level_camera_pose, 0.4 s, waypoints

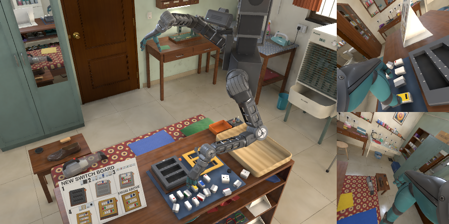R -106 692 1664, 0 100 0, -99 0 15, 96, tips 15 -12 123, 21 106 124, 4 106 125, -13 107 122. L 150 1288 1086, 0 100 2, 68 -1 74, 39, tips 15 -10 125, 15 -84 125, 6 -44 74, -10 -40 66. Base. Camera 1380, 0 58 82, 100 0 0
R473673666500600500401500515096t500500500i500500500m500500500r500500500 L537822521500600502568499574039t500500500i500500500m500500500r500500500 B500500500

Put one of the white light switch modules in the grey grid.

L525823514500600501509499600039r500500499
